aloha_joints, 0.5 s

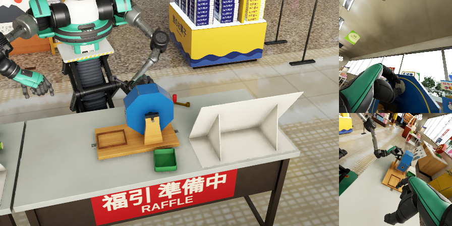R joints 88 49 -59 56 -71 98 121, 561 -321 265, -17 6 -98, 29 96 0, 54, tips 15 0 124, 15 94 125, 6 43 74, -10 41 66, -21 39 60. L joints 64 29 -92 84 -60 -88 162, 638 96 210, 98 -21 1, -13 -63 -76, 6, tips 16 -34 124, 23 -56 125, 5 -55 124, -10 -42 56, -22 -42 51. Torso joints 238. Base. Camera 1804 -357 951, -74 36 -57, 44 90 -1
[1.115, 0.499, -1.613, 1.471, -1.047, -1.528, 2.821, 0.06, 0.016, -0.034, 0.124, 0.023, -0.056, 0.125, 0.005, -0.055, 0.124, -0.010, -0.042, 0.056, -0.022, -0.042, 0.051, 1.531, 0.848, -1.029, 0.971, -1.233, 1.712, 2.118, 0.56, 0.015, 0.000, 0.124, 0.015, 0.094, 0.125, 0.006, 0.043, 0.074, -0.010, 0.041, 0.066, -0.021, 0.039, 0.060, 0.238, 0.000, 0.000, 0.000]

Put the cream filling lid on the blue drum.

[1.112, 0.515, -1.610, 1.502, -1.049, -1.533, 2.808, 0.13, 0.016, -0.032, 0.124, 0.024, -0.060, 0.125, 0.005, -0.058, 0.124, -0.011, -0.042, 0.057, -0.021, -0.042, 0.051, 1.531, 0.848, -1.029, 0.970, -1.233, 1.712, 2.117, 0.56, 0.016, 0.000, 0.124, 0.015, 0.094, 0.125, 0.006, 0.043, 0.074, -0.010, 0.041, 0.065, -0.021, 0.039, 0.059, 0.238, 0.000, 0.000, -0.001]
